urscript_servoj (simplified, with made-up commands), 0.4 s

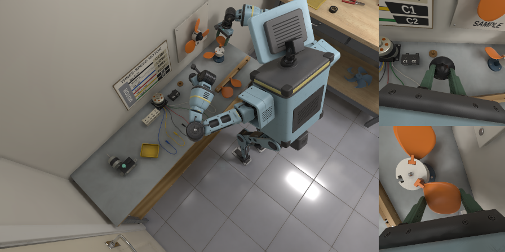R joints 117 13 -97 55 -75 76 -51, 639 -68 94, 2 23 -97, 100 3 2, 76. L joints 88 78 -54 137 -118 77 55, 466 323 183, 65 -5 -76, -7 -100 0, 32. Torso joints 431. Base. Camera -203 843 1406, 32 -22 -92, -62 -78 -3
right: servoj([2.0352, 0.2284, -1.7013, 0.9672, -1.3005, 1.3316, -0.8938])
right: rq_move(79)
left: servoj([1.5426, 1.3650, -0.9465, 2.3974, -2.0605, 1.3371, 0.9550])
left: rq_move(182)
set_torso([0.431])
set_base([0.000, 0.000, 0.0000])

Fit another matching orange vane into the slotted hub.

right: servoj([2.0218, 0.2276, -1.7047, 0.9656, -1.3067, 1.3189, -0.8960])
right: rq_move(91)
left: rq_move(255)
